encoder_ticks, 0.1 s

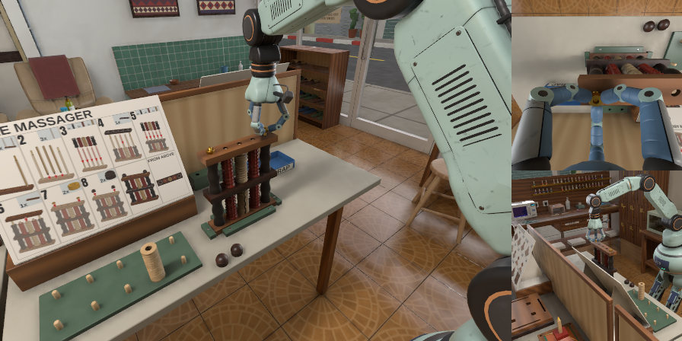R joints 9 27 73 1 72 -68, 551 -84 1074, -1 0 -100, 51 86 0, 15, tips 0 -16 131, 12 8 130, -13 8 130. Torso joints 268. Base. Camera 31 322 1360, 69 -50 -53, -59 -80 -2
2148,2353,2882,2061,2867,1271,15,0,-16,131,12,8,130,-13,8,130,268,0,0,2048

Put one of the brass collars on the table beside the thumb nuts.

2147,2340,2857,2061,2906,1263,0,0,-14,129,9,6,128,-10,6,128,268,0,0,2048
